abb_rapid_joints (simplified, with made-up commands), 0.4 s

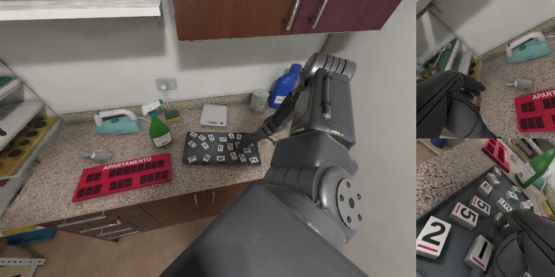R joints -53 116 -28 87 41 43 30, 314 -510 927, -1 1 -100, 67 74 0, 32, tips 13 9 91, 13 70 92, 5 37 62, -9 34 56, -18 33 50. L joints 131 43 -114 105 87 -69 62, 546 164 1296, 0 0 -100, -100 0 0, 81, tips 13 10 103, 18 -89 104, 3 -90 105, -11 -90 102, -24 -88 86. Torso joints 856. Base. Head -41 48. Camera 113 -53 1525, 50 -44 -75, -66 -75 0
T_ROB_R: MoveAbsJ [-52.5,115.9,-27.8,87.1,40.9,43.3,29.5], v10, fine, tool0;
T_ROB_R: g_MoveTo 31.8;
T_ROB_R: Set_thumb [12.9,8.9,91.4];
T_ROB_R: Set_index [12.8,69.6,91.6];
T_ROB_R: Set_middle [5.0,37.0,62.5];
T_ROB_R: Set_ring [-8.6,33.9,55.8];
T_ROB_R: Set_little [-17.9,32.7,49.7];
T_ROB_L: MoveAbsJ [131.5,43.4,-114.5,105.3,87.5,-68.6,61.7], v10, fine, tool0;
T_ROB_L: g_MoveTo 80.6;
T_ROB_L: Set_thumb [12.6,10.3,103.3];
T_ROB_L: Set_index [17.7,-89.0,104.3];
T_ROB_L: Set_middle [3.3,-89.5,105.2];
T_ROB_L: Set_ring [-10.5,-90.1,102.1];
T_ROB_L: Set_little [-23.7,-87.9,85.7];
Set_torso [856.3];
Set_base [0.0,0.0,0.0];
Set_head [-41.2,48.1];

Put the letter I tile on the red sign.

T_ROB_R: MoveAbsJ [-52.5,114.9,-26.8,86.8,39.5,42.6,30.2], v10, fine, tool0;
T_ROB_R: g_MoveTo 31.6;
T_ROB_R: Set_thumb [12.9,8.7,90.7];
T_ROB_R: Set_index [12.9,69.7,91.6];
T_ROB_R: Set_middle [4.9,37.0,62.4];
T_ROB_R: Set_ring [-8.6,34.0,55.6];
T_ROB_R: Set_little [-17.7,32.7,49.6];
T_ROB_L: MoveAbsJ [131.5,43.3,-114.4,105.2,87.6,-68.7,61.6], v10, fine, tool0;
Set_torso [855.4];
Set_base [0.1,0.0,0.0];
Set_head [-41.1,48.1];
